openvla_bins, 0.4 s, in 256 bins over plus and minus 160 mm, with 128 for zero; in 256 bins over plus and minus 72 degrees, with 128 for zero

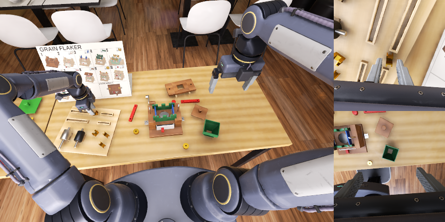R 211 -79 526, 0 54 84, 99 -9 6, 110. L -392 -6 812, 0 54 84, -17 -83 53, 29. Base. Camera 734, 0 -54 -84

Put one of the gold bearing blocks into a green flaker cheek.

128 128 128 128 128 128 255 130 135 139 128 128 128 68 128 128 128
